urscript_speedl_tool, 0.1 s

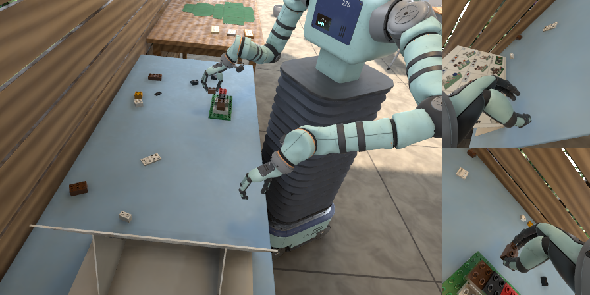R 13 589 1061, -1 100 -1, -100 -1 1, 26, tips 13 20 104, 18 58 105, 4 59 105. L 146 617 543, 0 100 0, 96 0 29, 41, tips 12 -12 104, 18 -66 105, 3 -66 106. Base. Camera 1448, 6 65 76, 100 -9 0

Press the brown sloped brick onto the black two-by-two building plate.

speedl(in_tool([0.055, -0.114, 0.024, 0.02, 0.00, 0.19]), a=5) # right
rq_move(219) # right
set_thumb([0.000, 0.000, 0.000]) # right
set_index([0.000, 0.000, 0.000]) # right
set_middle([0.000, 0.000, 0.000]) # right
speedl(in_tool([0.000, 0.000, 0.000, 0.00, 0.00, 0.00]), a=5) # left
rq_move(125) # left
set_thumb([0.000, 0.000, 0.000]) # left
set_index([0.000, 0.000, 0.000]) # left
set_middle([0.000, 0.000, 0.000]) # left
set_base([0.000, 0.000, 0.00])
